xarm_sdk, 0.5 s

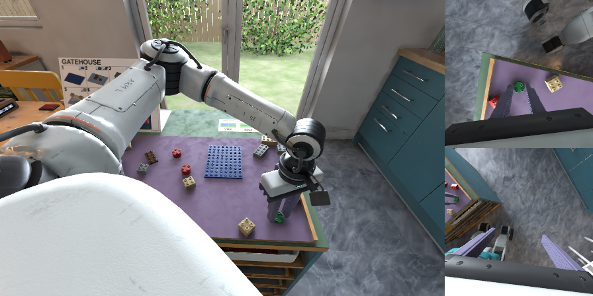R 360 -270 347, 0 0 -100, 0 -100 0, 128. L 422 163 28, 0 0 -100, -92 39 0, 35. Base. Head 48 41. Camera 126 63 503, 51 56 -66, 74 -67 0
right.set_servo_cartesian([360.0, -269.6, 346.9, -179.9, 0.0, 0.0])
right.set_gripper_position(850)
left.set_servo_cartesian([421.9, 163.0, 27.9, -179.8, -0.1, -112.8])
left.set_gripper_position(231)
base.move(0.0, 0.0, 0.0)
head.move(48.0, 41.0)

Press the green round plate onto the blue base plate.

left.set_servo_cartesian([422.3, 164.1, 34.3, -179.8, -0.1, -112.8])
left.set_gripper_position(0)
head.move(47.9, 41.0)
